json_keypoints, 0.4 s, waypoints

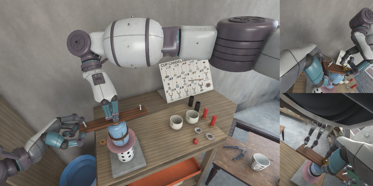R 717 61 325, -1 1 -100, -98 22 1, 17, tips 21 31 153, 23 82 155, 8 54 93. L 748 165 291, -25 -89 -37, -96 27 0, 20, tips 25 -30 133, 26 -85 135, 9 -56 79. Camera 374 142 652, 69 -41 -59, -57 -82 -10
{"right": {"points": [718.6, 59.8, 445.4, 735.0, 57.2, 325.1, 699.3, 65.3, 325.7], "thumb": [21.3, 31.1, 153.4], "index": [23.0, 82.0, 154.9], "middle": [8.4, 54.2, 93.0]}, "left": {"points": [778.6, 272.2, 335.7, 729.5, 170.4, 290.7, 767.5, 159.7, 290.9], "thumb": [24.7, -30.4, 133.1], "index": [25.9, -84.8, 135.1], "middle": [8.5, -55.7, 79.2]}}

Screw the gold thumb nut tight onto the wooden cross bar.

{"right": {"points": [719.0, 59.2, 445.1, 724.7, 54.0, 324.9, 710.4, 68.0, 325.3], "thumb": [22.2, 41.9, 151.4], "index": [23.9, 73.3, 152.6], "middle": [8.3, 53.2, 89.0]}, "left": {"points": [780.1, 271.3, 336.1, 737.2, 168.1, 290.8, 760.3, 161.3, 290.9], "thumb": [25.4, -39.2, 130.0], "index": [27.6, -73.5, 130.9], "middle": [8.5, -55.8, 79.2]}}
